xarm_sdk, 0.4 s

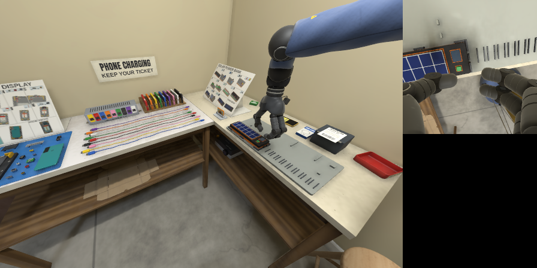R 710 -46 101, -7 -6 -100, -78 -62 9, 37, tips 0 -32 161, 15 28 161, -15 27 161. Camera 137 30 475, 74 31 -60, 38 -92 0
arm.set_servo_cartesian([709.5, -45.7, 101.0, 174.7, -0.4, -51.2])
arm.set_gripper_position(206)
arm.move_thumb(0.0, -31.9, 160.9)
arm.move_index(15.2, 27.6, 161.1)
arm.move_middle(-15.2, 27.4, 161.3)

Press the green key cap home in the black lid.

arm.set_servo_cartesian([722.6, -101.4, 167.1, 179.2, -0.3, -51.2])
arm.set_gripper_position(617)
arm.move_thumb(0.0, -70.3, 176.3)
arm.move_index(15.2, 71.2, 177.6)
arm.move_middle(-15.2, 72.0, 177.9)
